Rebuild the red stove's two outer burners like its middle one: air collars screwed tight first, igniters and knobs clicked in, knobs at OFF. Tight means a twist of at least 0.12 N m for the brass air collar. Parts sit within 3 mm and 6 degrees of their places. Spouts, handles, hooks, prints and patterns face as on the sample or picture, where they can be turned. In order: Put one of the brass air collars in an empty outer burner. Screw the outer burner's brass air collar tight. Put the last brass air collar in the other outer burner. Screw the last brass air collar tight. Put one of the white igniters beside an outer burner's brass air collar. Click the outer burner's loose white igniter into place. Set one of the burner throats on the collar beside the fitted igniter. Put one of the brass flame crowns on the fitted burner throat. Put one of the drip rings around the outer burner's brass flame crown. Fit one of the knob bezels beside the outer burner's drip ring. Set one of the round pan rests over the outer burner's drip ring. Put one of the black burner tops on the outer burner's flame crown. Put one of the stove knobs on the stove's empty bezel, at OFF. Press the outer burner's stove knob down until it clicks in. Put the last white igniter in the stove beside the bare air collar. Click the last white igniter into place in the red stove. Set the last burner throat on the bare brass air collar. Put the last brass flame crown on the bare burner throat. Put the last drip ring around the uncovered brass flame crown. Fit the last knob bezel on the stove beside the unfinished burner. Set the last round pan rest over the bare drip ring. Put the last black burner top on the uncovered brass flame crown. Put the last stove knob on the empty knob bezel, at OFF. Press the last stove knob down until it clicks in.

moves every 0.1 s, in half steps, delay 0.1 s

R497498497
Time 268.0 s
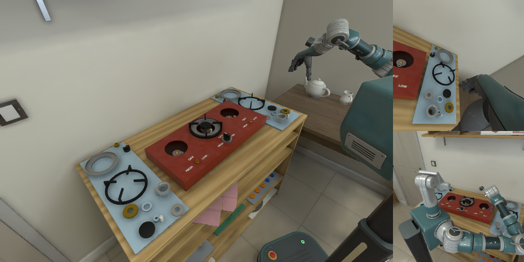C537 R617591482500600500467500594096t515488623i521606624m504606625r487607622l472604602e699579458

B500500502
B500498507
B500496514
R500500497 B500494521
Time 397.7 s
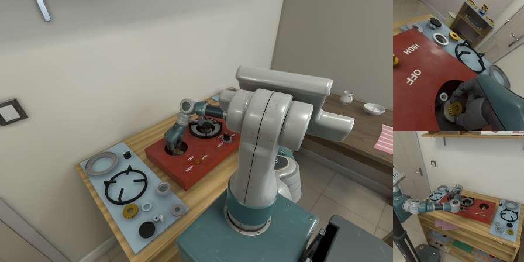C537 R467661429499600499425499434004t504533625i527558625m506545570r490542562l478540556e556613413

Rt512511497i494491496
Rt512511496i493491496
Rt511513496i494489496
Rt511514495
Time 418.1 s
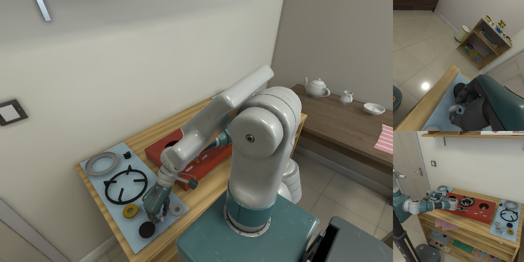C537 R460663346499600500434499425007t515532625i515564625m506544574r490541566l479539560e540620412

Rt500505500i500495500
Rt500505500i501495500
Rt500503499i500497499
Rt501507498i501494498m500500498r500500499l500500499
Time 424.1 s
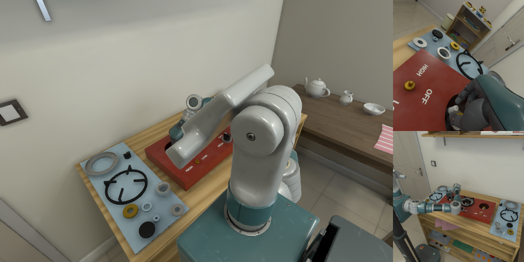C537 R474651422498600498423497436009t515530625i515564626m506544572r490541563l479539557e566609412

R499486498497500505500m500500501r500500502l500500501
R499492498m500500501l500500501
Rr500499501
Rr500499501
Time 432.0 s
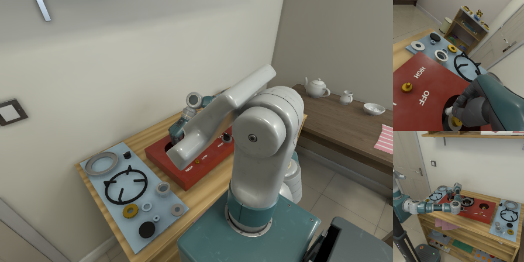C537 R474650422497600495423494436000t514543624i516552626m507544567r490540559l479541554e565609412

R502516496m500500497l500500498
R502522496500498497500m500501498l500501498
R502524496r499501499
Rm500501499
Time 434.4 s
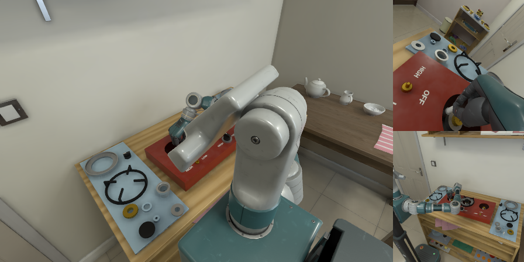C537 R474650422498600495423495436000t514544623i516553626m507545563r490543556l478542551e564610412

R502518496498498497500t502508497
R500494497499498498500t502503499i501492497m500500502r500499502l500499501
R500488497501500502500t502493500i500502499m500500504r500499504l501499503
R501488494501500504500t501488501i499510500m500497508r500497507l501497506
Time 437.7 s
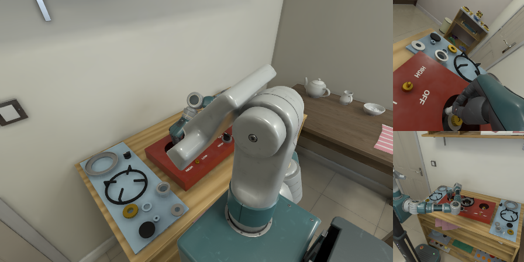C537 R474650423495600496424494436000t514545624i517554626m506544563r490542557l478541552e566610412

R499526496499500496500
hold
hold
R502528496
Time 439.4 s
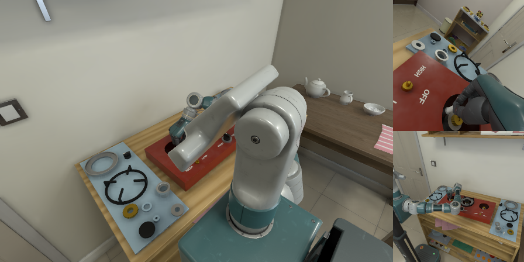C537 R474650423496600495424494435000t513546624i517555626m506545563r490543556l478542551e565611412

hold
R500520497t502507497i501488495m500500501e498498501
R499498498t502497500i500497498m500498503r500499502l501498503
R499494498501500494500t502487501i499507499m500499506r500498507l501498506
R501492494503500495500t501485501i499511500m500499506r500498505l501498507
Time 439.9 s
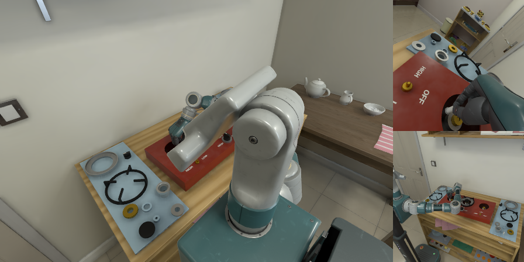C537 R474649423498600495424495435000t514544624i516554626m506545564r490542557l478542551e564610412

R503492490506500495500t500486500r500499503l500499505
R503494490508500497500t500492500m500500502r500500502l500499503
R502496493t500497500m500500502r500500502
R502498496502500499500m500500502r500500502
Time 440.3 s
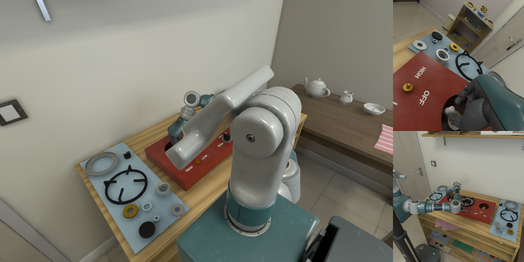C537 R474648422501600498424500435010t515529624i515564625m506544570r490540562l479539558e564608412

R500498497m500500502r500500502
Rm500500502r500500502
Rm500500502r500500502
hold
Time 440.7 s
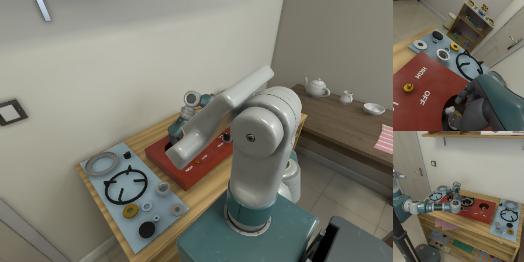C537 R474648422502600499424501435011t515528625i515565626m507544573r490540566l479539559e564608412

R500500497m500500501
R500506497
R500510497501500502500
R502512496502500503500
R502514496
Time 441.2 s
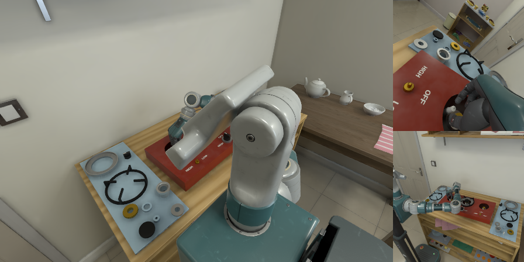C537 R474650422501600499424501435011t515528625i515565626m507544574r490540566l479539559e564609412

R500512497501500502500
R500510497501500502500
R499506496
hold
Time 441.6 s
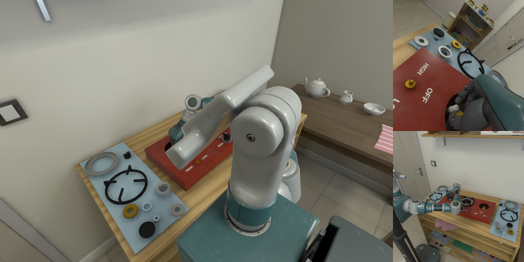C537 R474652422500600500424500435011t515528625i515565626m507544574r490540566l479539559e566610412

hold
R500500497
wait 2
Rt500504500i500497500
Rt500506500i500495500
Ri500494500
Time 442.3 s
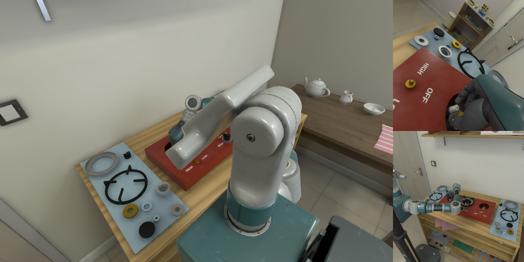C537 R474652422500600500424500435010t515529625i515565626m507544574r490540566l479539559e566610412

Rt500505500i501494500
Rt500505500i501494500
Rt500505500i501494500
Rt500504498i500496498
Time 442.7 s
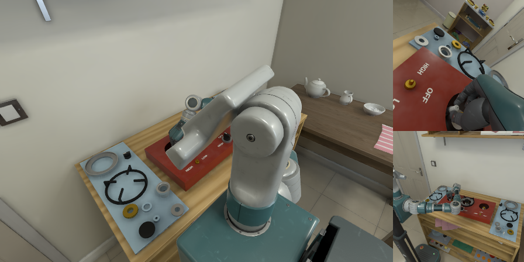C537 R474652422500600500424500435002t515534625i516558626m507544574r490540566l479539559e566610412

Rt501507497i501492496m500500498r500500498l500500498
Rt502510496i502489495m500500497r500500497l501500497
Ri502490497m500500497
Rt501510497m500500497r500500497l501501497
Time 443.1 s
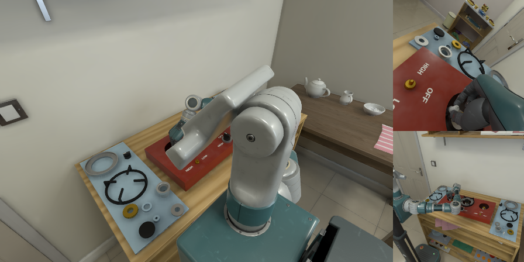C537 R474652422500600500424500435000t515535624i516557625m507544572r490540564l479539558e566610412

R500496497m500500497r500500497
Rm500500497l500500498
R500494497m500500497r500500497l500500498
R500492497
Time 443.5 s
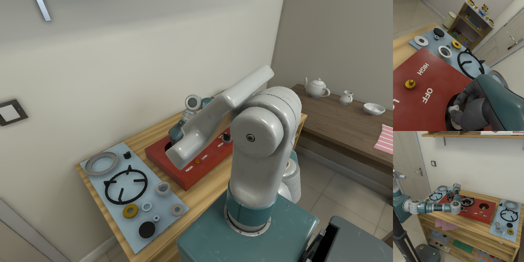C537 R474652422500600500424500435000t515535624i517557626m507544568r490540561l479540555e566610412

R500490497m500500497r500501497l500501498
R500488497
R500486497t502510497m500500497r500501498l500501498
R500484497
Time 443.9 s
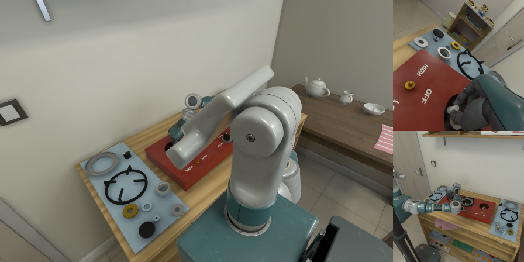C537 R474650422500600500424500435000t515535624i517557626m507544565r490541558l479540552e566609412

R500482497
R499480496m500501499r499501499l500501499
R499482496
R500486497
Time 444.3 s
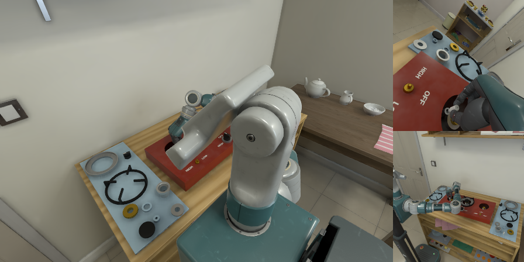C537 R474647422500600500424500435000t515535624i517557626m507544563r490541557l478541551e565608412

R500488497
R500490497
hold
hold
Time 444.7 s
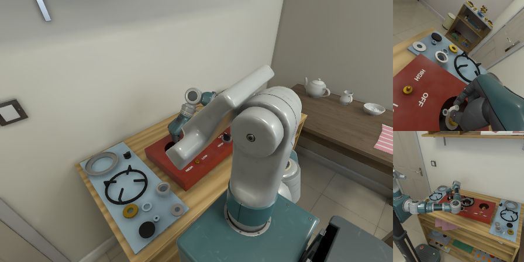C537 R474644422500600500424500435001t515535624i517557626m507545563r490542556l478542550e565608412

hold
R500500497
R500504497
R500508497
R499510498
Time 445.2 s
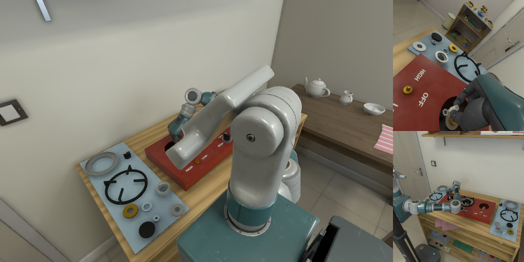C537 R474645422500600500424500435001t515535624i517557626m507545563r490542556l478542550e565608412

R498510497498500501500
R499510496
R500508497t503510497r500501500
R500508497
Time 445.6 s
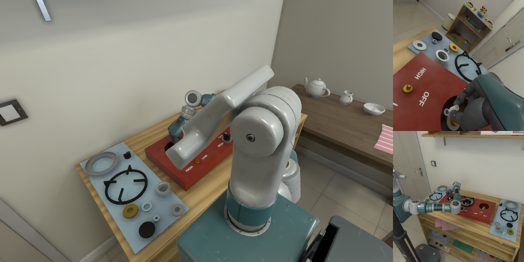C537 R474647422499600499424499435001t515535624i517557626m507545563r490542556l478542550e565609412

R499508498
R498510497
R499510496
R502510496
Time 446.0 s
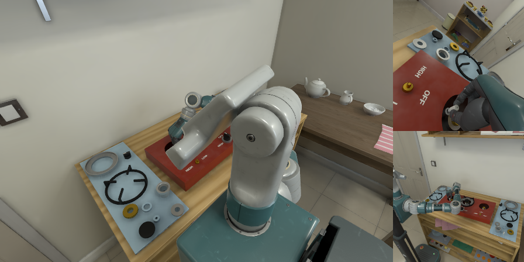C537 R474650422499600499424499435001t516535624i517557626m507545563r490543556l478542550e565609412

R502510499e504496499
R500510497
R500508497
R500508497
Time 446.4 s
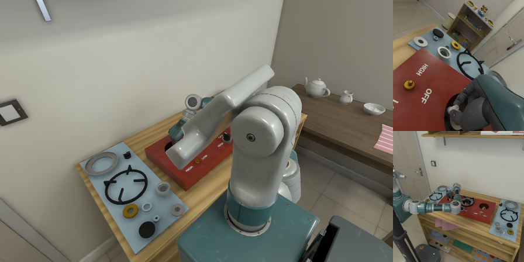C537 R474652422499600500424499435001t516535624i517557626m507545563r490543556l478542550e566609412

hold
hold
Rt501507498i501493497
Rt500502499i500497499
Rt500499500i500501500
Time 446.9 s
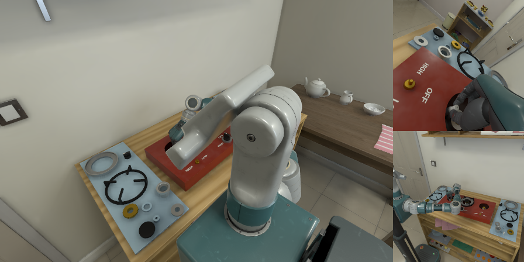C537 R474653422499600500424499435001t516535624i517557626m507545563r490543556l478542550e566609412

Rt500499500i500501500
Rt500498500i500502500
Ri500502500
R499500496t500495500i499506500m500500502r500499501l500499501
Rt500497500i499505500m500501504r500498504l501497503
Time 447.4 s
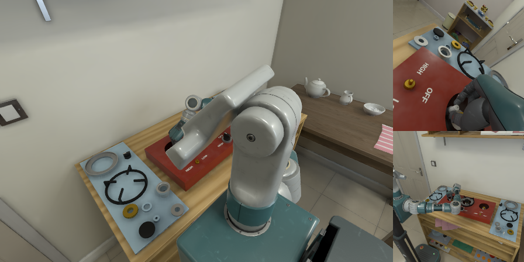C537 R474653422499600499424499435004t516533624i516559626m507545563r490543556l478542550e566609412

Ri499503500m500499507r500499503l500499504
Rm500497506r500499507l500499503
Rm499499506l501500505
R502488499500500503500m499499504
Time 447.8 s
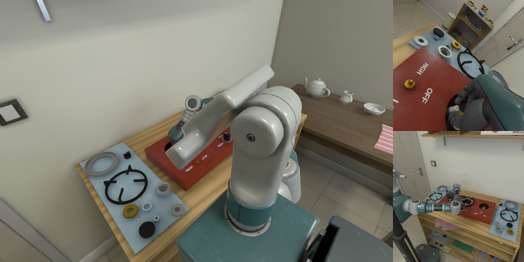C537 R474653422499600499424499435009t516530624i515564626m507544569r490541560l478540554e566610412

R502478499497500505500r500500502l501500504
R500476497495500507500t499500500m500500502r500500502
R500478497495500507500
hold
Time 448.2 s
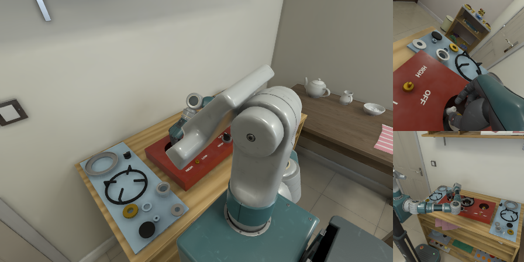C537 R474649422496600497424495435009t516530624i515564626m506543573r490540565l479539559e566609412

hold
hold
R500498497t500504500i500494500
hold
Rt500504500i500494500
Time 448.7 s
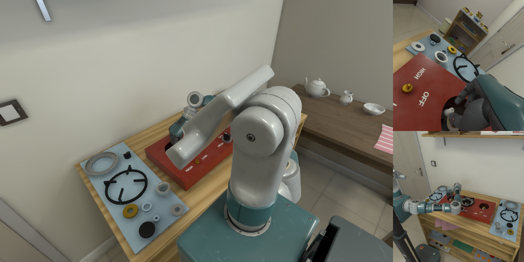C537 R474648422494600496424493435008t515530624i515563626m506543574r490541566l479539559e567609412

Rt500504500i501494500
Rt500504500i501494500
Rt500504500i501493499
Rt500504500
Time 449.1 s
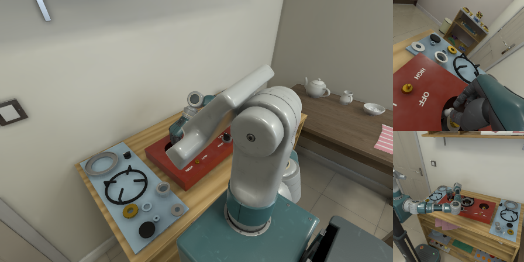C537 R474648422494600496424493435000t515536624i516555626m506543574r490541566l479539559e567609412

Rt500504500
R500502497t500504500i500499500
R500506497t500505500
R500508497t501505498i501495498r500500499
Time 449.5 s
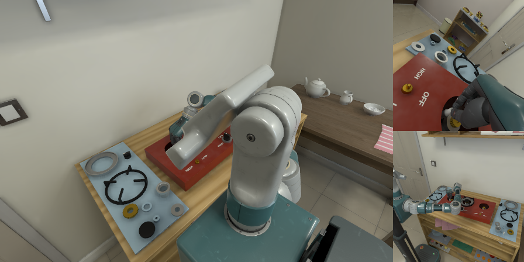C537 R474648422494600496424493435000t515539625i517552626m506543574r490541566l479539559e567609411

R500510497t501509497i502489497m500500497r500500497l500500498
R500510497t500505498i501494498
R500512497t501509497i502491497m500500497r500500497l500500497
R499514498500500500500t501512496i502487495m500500497r500500497
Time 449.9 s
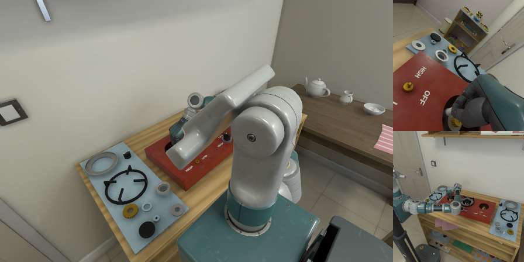C537 R474649422494600496424493435000t515541624i517551626m506543572r490541564l479540558e567610411

Rm500500497l501501498
Rm500500497r500500497l501501498
Rm500500497l501501498
Rm500500497r500501497l500500498
